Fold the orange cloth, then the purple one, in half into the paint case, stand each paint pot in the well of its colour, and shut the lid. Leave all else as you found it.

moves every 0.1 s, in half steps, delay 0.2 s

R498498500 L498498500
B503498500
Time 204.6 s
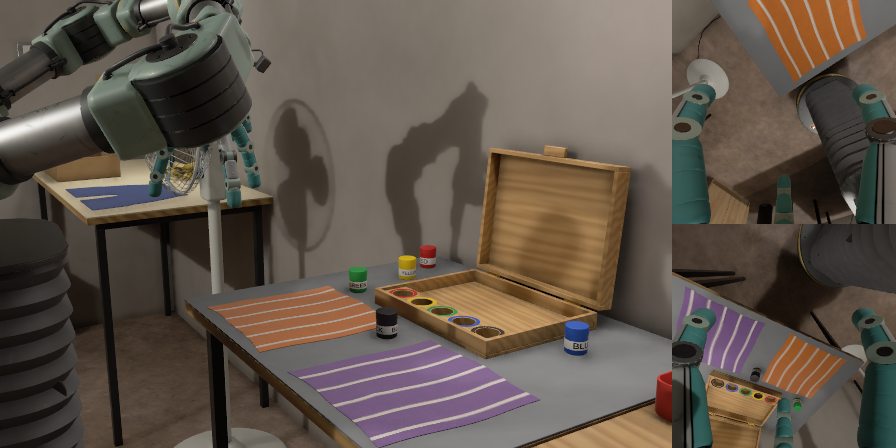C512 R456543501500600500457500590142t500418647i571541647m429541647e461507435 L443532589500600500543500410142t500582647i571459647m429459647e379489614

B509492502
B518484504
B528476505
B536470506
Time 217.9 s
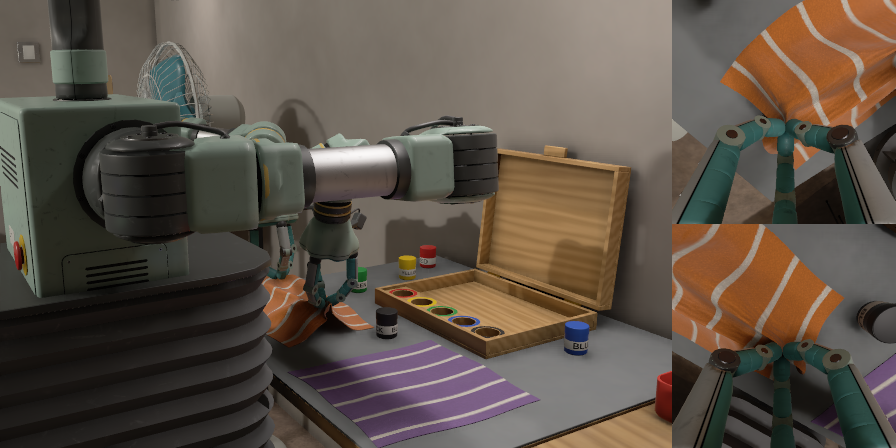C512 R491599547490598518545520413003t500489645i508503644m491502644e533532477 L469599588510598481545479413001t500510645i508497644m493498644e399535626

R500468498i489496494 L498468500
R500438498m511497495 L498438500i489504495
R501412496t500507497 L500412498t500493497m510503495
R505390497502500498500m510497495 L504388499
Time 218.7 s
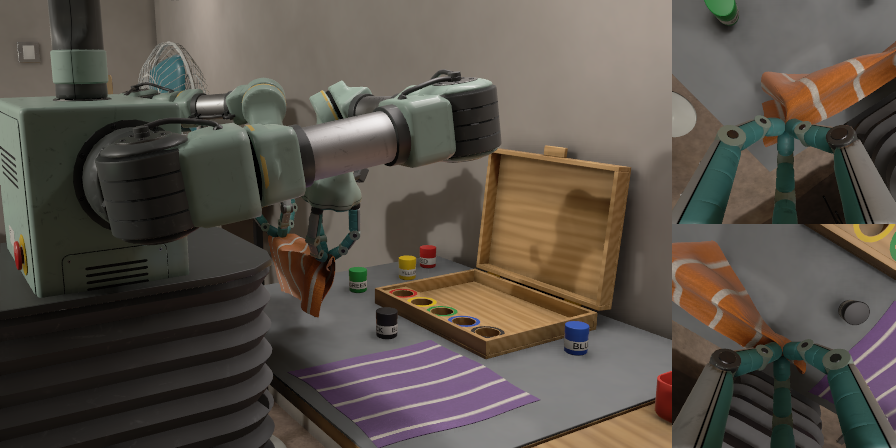C512 R494574548492598519546521414003t500489645i509503644m492502644e532515475 L472574589512598482546478414001t500510645i509497644m493498644e401524626

R618472505509498488500 L615472506509500488500e590476482
R626492504510498484500i489496494 L623492506509498486500i488505494
R626496504508500483500 L625496506510498484500
R626498504508500483500 L623498506510498484500
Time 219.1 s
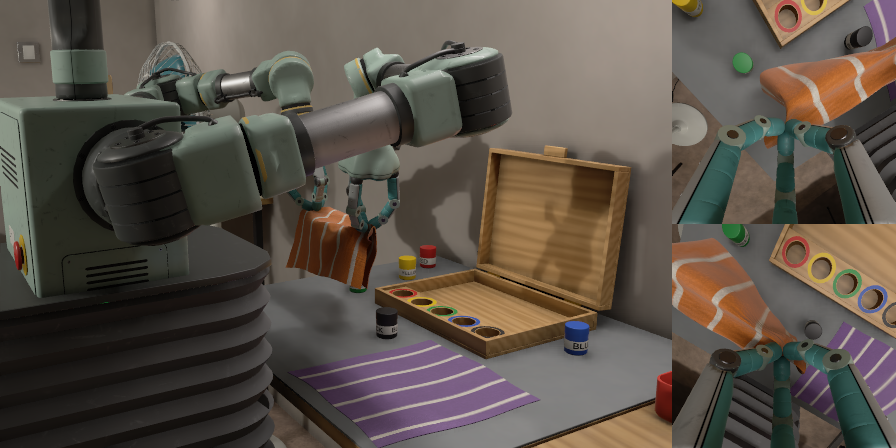C512 R512567549497597523548521415003t500489645i509503644m492502644e533511469 L489567590517597486544479413001t500510645i509497645m494499644e412520624

R626500504508500483500 L623500506510498484500
R626500504510498484500 L625502506510498484500m508503496
R626500504510498484500 L625502506510498484500m508503496
R626498504510500484500 L625500506510500482500
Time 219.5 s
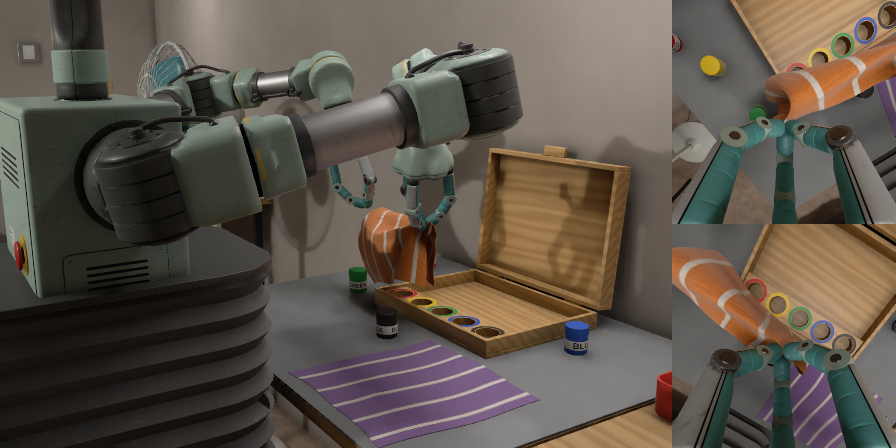C512 R538567551508596528551520416003t500490645i509503644m492502644e535511464 L515567592527596492544480412000t500509644i507497645m495498643e432519617

R605498504507500485500 L604500504507500485500t500499502i498500502m499498503
R561498501 L561500501
Lm500499503
Lt500495500i496501499m503501501
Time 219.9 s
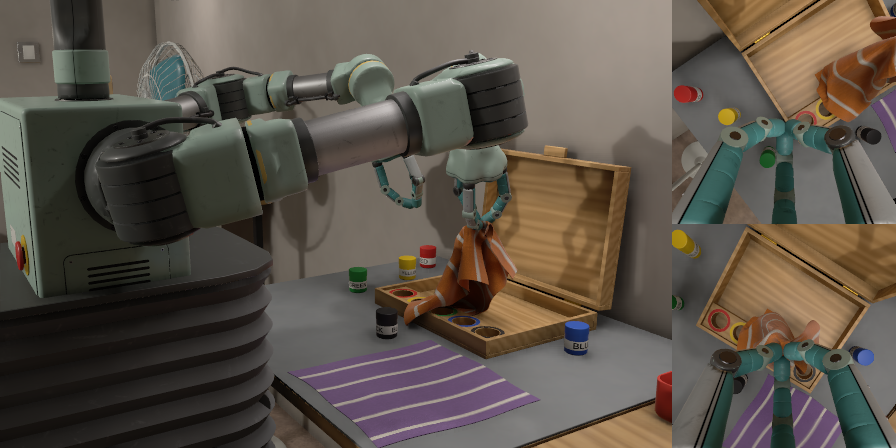C512 R558567552515593533553520417003t500490645i509503644m492502644e536514463 L535567594535594496542480411001t500509647i507497647m493497646e445520610

Lt500496498i494503497m503502498
R498498498 L498498498500500500500t500494497i491505495m506504496
R500498498 Lt500495498i492504497m505503497
Lt500495498i493504497
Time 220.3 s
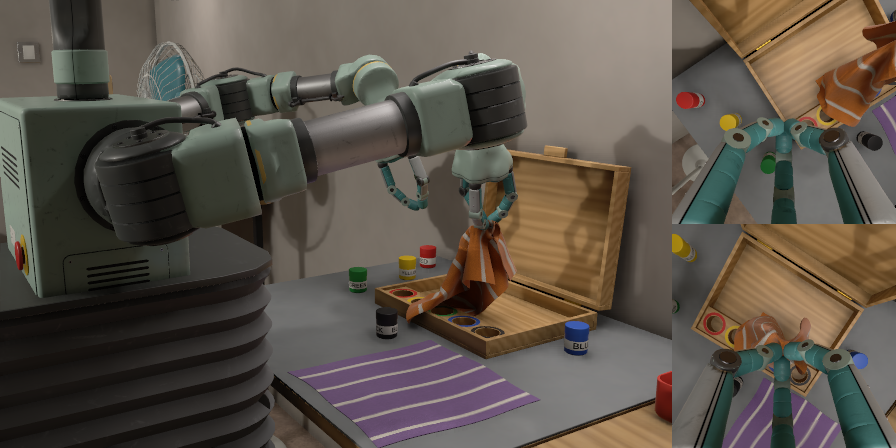C512 R558567552516593533553520418003t500490645i509503644m492502644e536514463 L535567594536593496542480411000t500508647i507497647m494496647e445520610

hold
Li493504496
hold
hold
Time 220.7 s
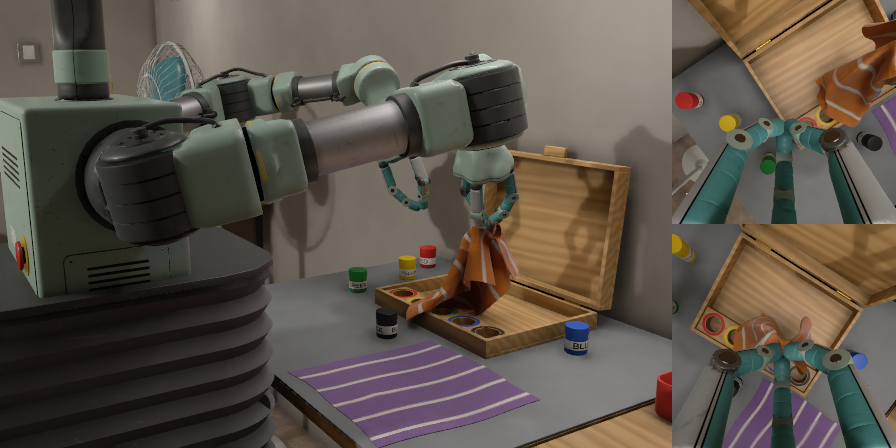C512 R559567552516593533553520417003t500490645i509503644m492502644e536514463 L535567594535593496542480411000t500508647i506497648m493496647e446520610

hold
hold
hold
Lt500496497i493503496
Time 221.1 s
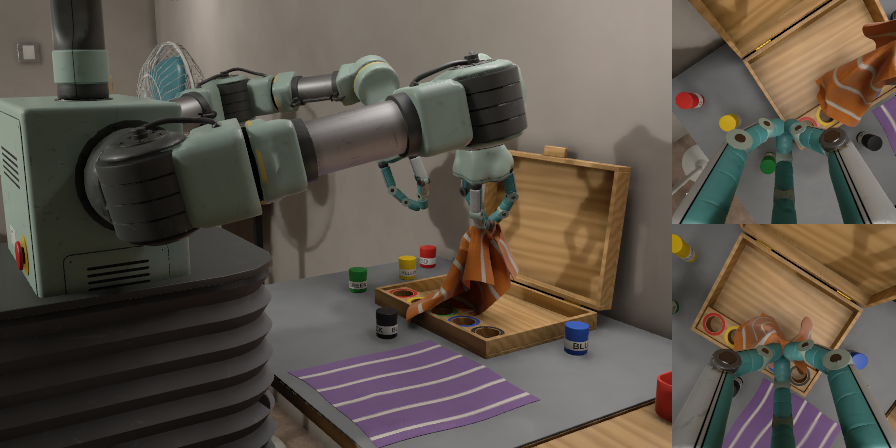C512 R559567552516593533553520417003t500490645i509503644m492502644e536514463 L535567594535593496542480411000t500508647i506497648m493496647e446520610

hold
Lt500496498
R499500496t500508496i488495494m511496494 L497498493500498500500t500499499i496501497m502501498
R504502493500498502500m512496494 L497502485498494502500t500510501i508495500m492495500
R509506486497494503500i487495493 L498508473497490505500t500520500i520488500m481489500
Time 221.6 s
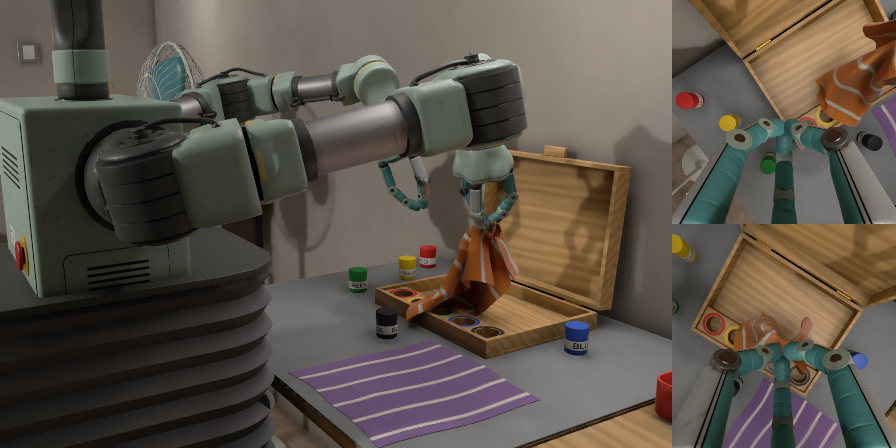C512 R558567552516593533553520417003t500490645i509503644m492502644e536514463 L535567594535593496542480412000t500508647i506497648m493496647e446520610

R514508481497492503500 L498514461494486507500t500524500i523486500m478487500
R517512479497492505500 L498518453494482509500t500518499
R517512477497492505500 L498518451494480509500i509495499
R517512477497490505500 L498518451494480509500
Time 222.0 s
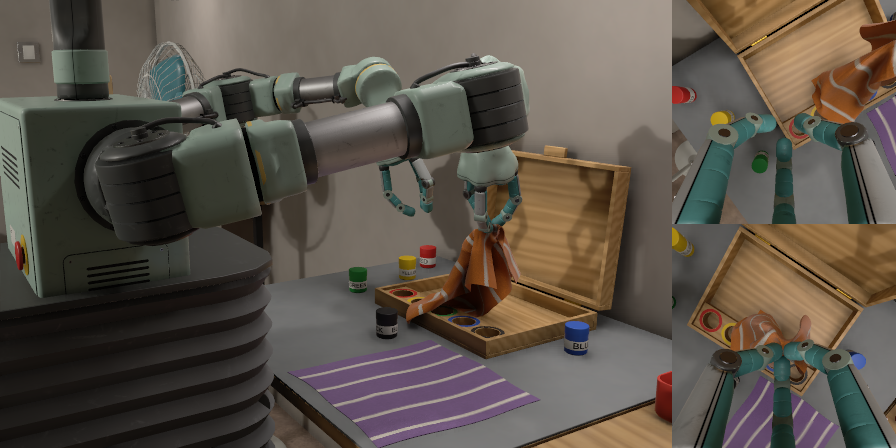C512 R560569550513594532555520419003t500490645i509503645m492502644e536515462 L535569589533594496549479415039t500528647i523486647m477487647e448521609

R517512477497490503500 L499518449494480509500
R517514477497490503500 L496520450492480509500i501500500
R517514477497492505500 L498520451492480509500
R515516479497492505500 L497522454492480507500
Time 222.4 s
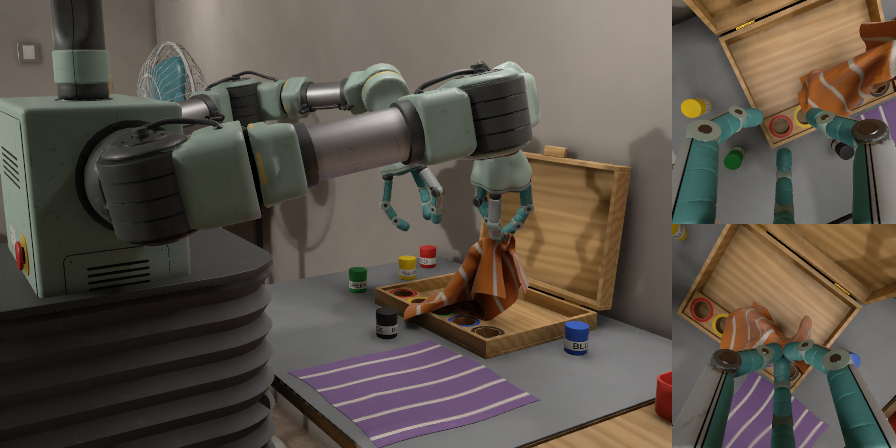C512 R564571547509595531559520422003t500490645i509503645m492502644e537516461 L535573581528596496559479422051t500534646i529483646m471483646e452521606

R514516481497490505500 L497522454494480507500
R512518480497490503500 L497524458492480507500
R512520482497490503500 L496524460492482507500
R512522482495492503500 L498526463492482507500
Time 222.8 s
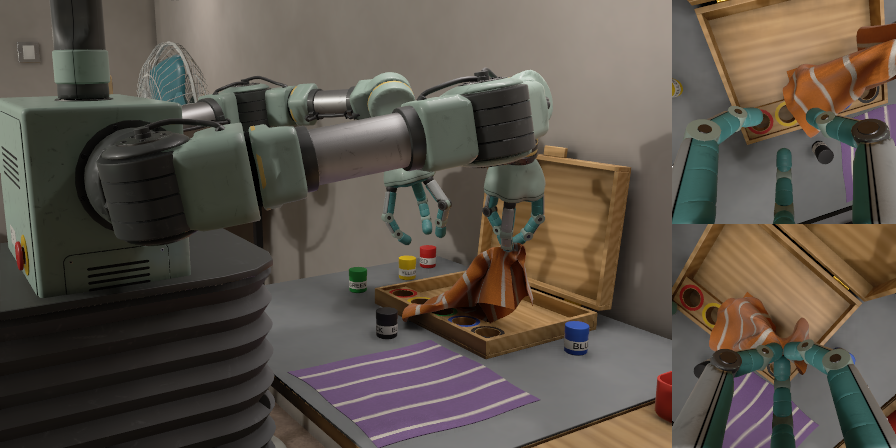C512 R567575543504596529563521425003t500490645i509503645m492502644e538518460 L535577572524597495570479431052t500534646i529483647m471483646e456524603

R510522484495490503500 L498528463492484507500
R509522486495490503500 L498528463492484507500
R509522486497490503500 L497528465493484505500
R507522485497492503500 L497526469493484505500
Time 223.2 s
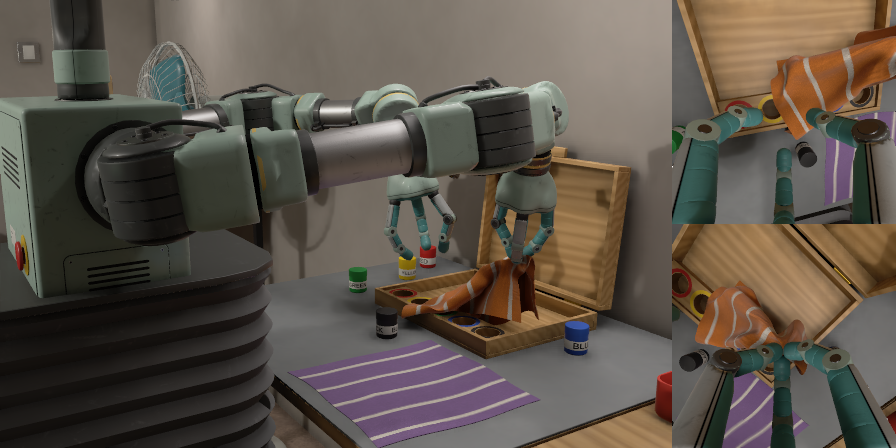C512 R569579540500596527567520428003t500490645i509503645m492502644e538521460 L535582565521598493578479441052t500534646i529483647m471483646e459527600

R507518487497494503500 L498522473493486503500
R504512491 L498512481495490503500
hold
R497500497500498500500 L497500497
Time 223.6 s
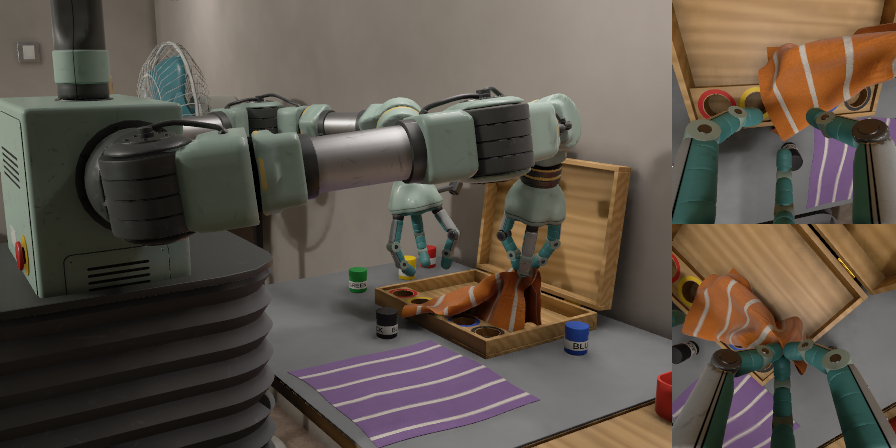C512 R572584537496597525570521432003t500490645i509503645m492502644e538524462 L535588559519598490584479451052t500534646i529483647m471483646e462532598

hold
hold
hold
hold
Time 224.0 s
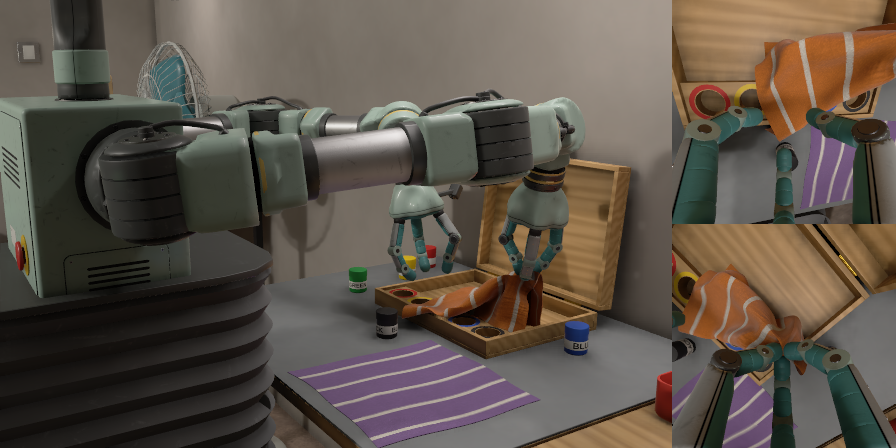C512 R572584537495597524571521433003t500490645i509503645m492502644e538524462 L535589558518598490585479452052t500534646i529483647m471483646e462532598

hold
R494496499 L496498501
hold
hold
hold
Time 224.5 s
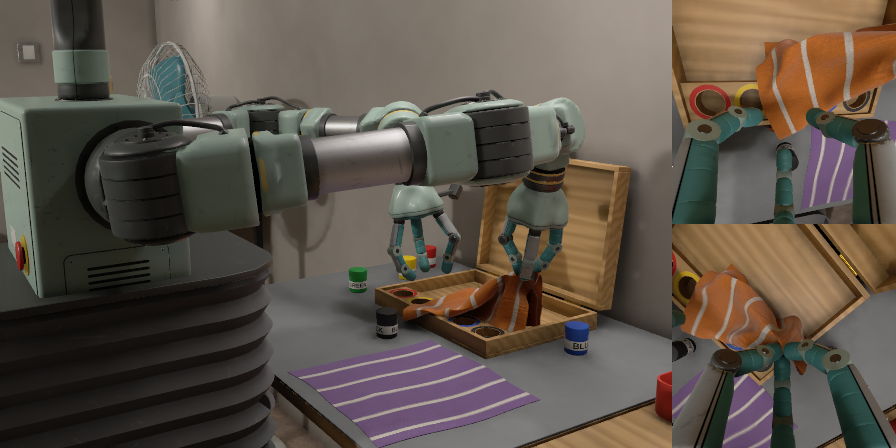C512 R571584537495597524571521433003t500490645i509503645m492502644e538524462 L535589558518598490585479452052t500534646i529483647m471483646e462532598

hold
L500502500500502500500t500498500i498501500m502501500
L504506499498506502500t500497500i495502499m504502499
L511514496495512503500t500498500i499501500m502501500
L515518495491514504500t500497500i495503499m505503499
L518524494491516504500t500500501i501499500m499500500
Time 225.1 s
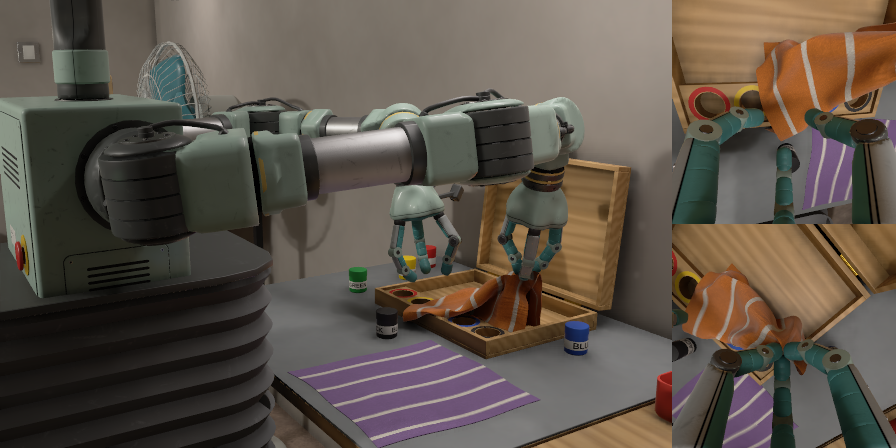C512 R571584537495597524571521433003t500490645i509503645m492502644e538524461 L535590558517598488584479450047t500532646i527484646m473484646e462533598

L517526496491516504500
L513534495493514505500t500501500m498499501
L509540498495510503500
L502540498
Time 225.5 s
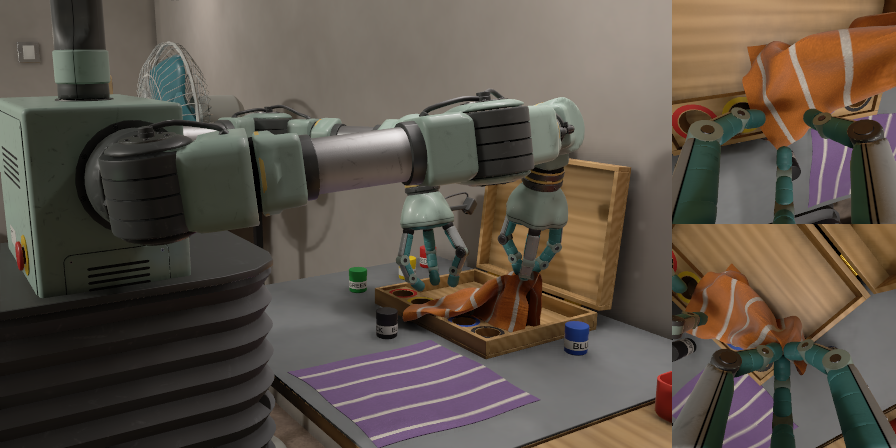C512 R571584537495597524571521433003t500490645i509503645m492502644e538524461 L539595557512597481580479443046t500532647i527484646m473485646e465536594

L498532500
L498518500
L498512500
Lm500499500
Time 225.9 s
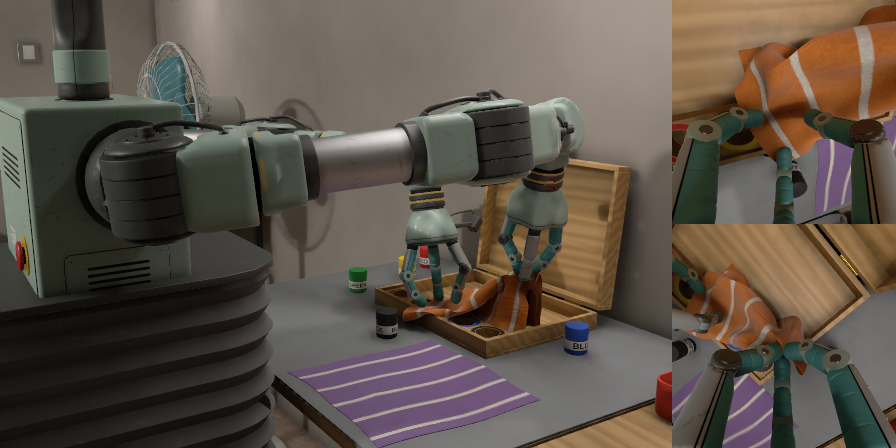C512 R571584537495597524571521433003t500490645i509503645m492502644e538524461 L540602557510597479578479441047t500532646i527484646m472485646e466540592

L498508500
Lt500499500i499501500m502500500
Lt500495498i494504498m507503499
Lt500499500i499501500m501499501
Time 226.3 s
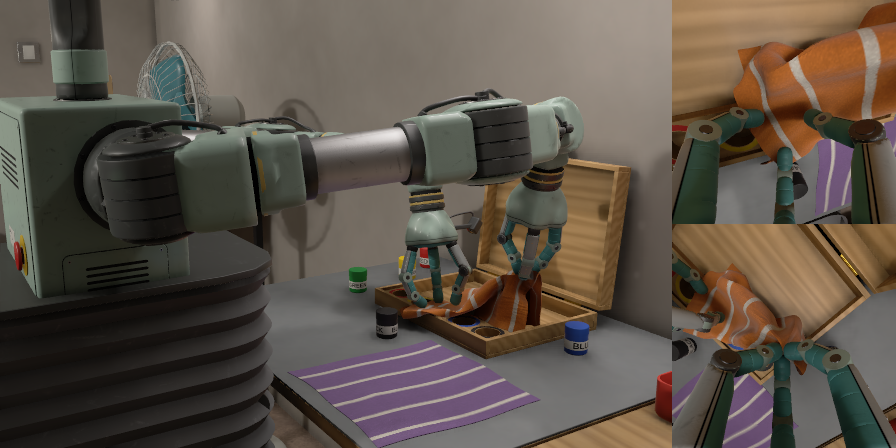C512 R571584537495597524571521433003t500490645i509503645m492502644e538524462 L540602557510597479578479441047t500532646i527484646m473486645e467541592

Lt500494498i493504498m505502499
L496502499t500502501i502499502m498498502
L496504501t500497500i497502500m503501500
Lt500500501i501499502m499498502
L494504501i499500500m500499501
